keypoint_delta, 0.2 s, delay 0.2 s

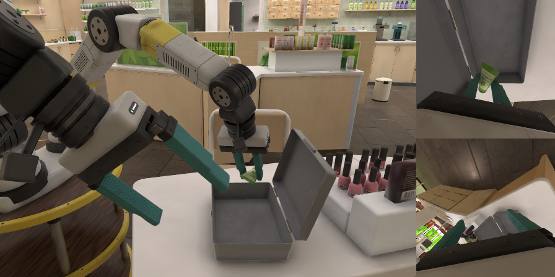R -34 212 328, 65 74 16, -75 60 27, 110. L 107 370 682, 23 93 30, -92 10 37, 31. Camera 484, 0 37 93, 100 1 0

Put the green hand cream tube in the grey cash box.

R500500500500500500500500500 L468541411524466556508477548
